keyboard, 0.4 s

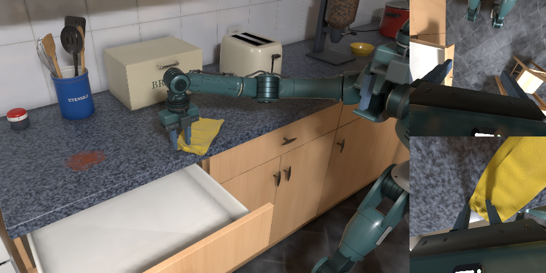R -77 576 872, 2 100 1, 85 -2 53, 35. L 348 302 546, 0 100 0, 57 0 -82, 110. Camera 1503, 0 54 84, 100 1 0

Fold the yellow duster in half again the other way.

R> f5
